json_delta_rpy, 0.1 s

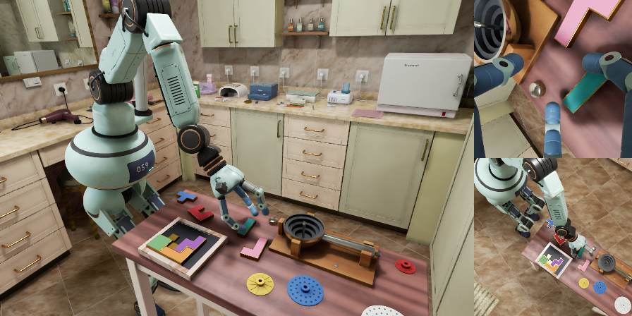R 580 -193 52, 65 -5 -75, -75 6 -66, 64, tips 0 -40 147, 35 20 147, -35 20 147. Base. Camera 798 -749 499, -38 82 -42, 91 40 -4

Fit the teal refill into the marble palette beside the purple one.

{"arm": {"position": {"x": 0.1, "y": 0.0, "z": -0.5}, "grip": 0.50, "thumb": {"thumb_x": 0.0, "thumb_y": -5.5, "thumb_z": 0.0}, "index": {"index_x": 4.9, "index_y": 2.4, "index_z": 0.0}, "middle": {"middle_x": -4.3, "middle_y": 2.8, "middle_z": 0.0}}}
